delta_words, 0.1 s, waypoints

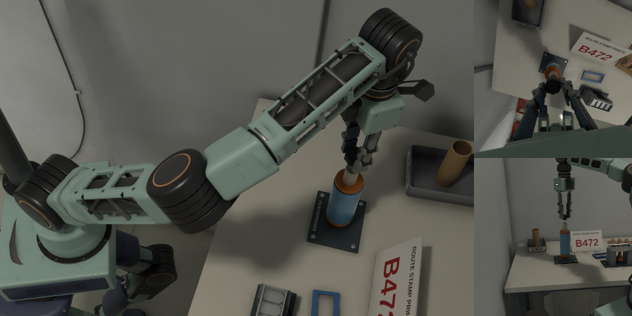R 209 853 594, -1 100 0, 32 1 -95, 35. Base. Camera 1116, 0 83 56, 100 1 0

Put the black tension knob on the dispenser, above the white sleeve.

R down 1 tipaway 0 close 9 B501500500
